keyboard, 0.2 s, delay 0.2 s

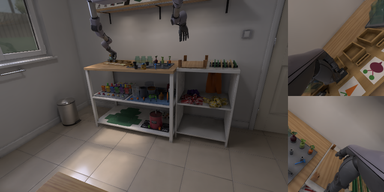R 355 76 1571, 0 100 0, 39 0 92, 96, tips 15 -12 123, 26 105 124, 5 106 125, -16 106 122, -40 102 103. L -405 286 2046, -3 100 -4, -72 -4 -69, 0, tips 15 -40 124, 21 -55 125, 5 -54 125, -12 -43 56, -28 -40 51. Base. Camera 1206, -2 37 93, 100 6 0

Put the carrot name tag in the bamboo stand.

L> a2 f2 s1 i2 l2
